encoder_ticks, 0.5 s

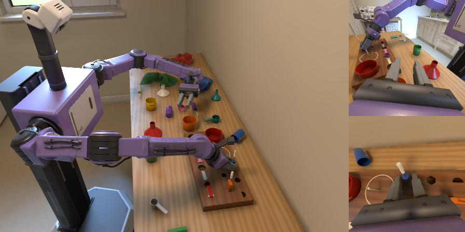R joints 108 11 47 62 105 27 14, 745 -44 60, 62 33 -71, 47 -88 -1, 29. L joints 83 64 90 82 12 -96 106, 517 222 144, -15 -95 -26, -97 19 -14, 36. Torso joints 692. Base. Camera 634 -765 844, -13 78 -61, 99 16 0
3274,2175,2584,2757,3237,2354,2204,29,2993,2776,3073,2978,2187,961,3258,36,692,0,0,2048

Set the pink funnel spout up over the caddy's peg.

3385,2219,2624,2798,3262,2503,2145,29,3033,2772,3024,2843,2218,732,3337,24,692,0,0,2048
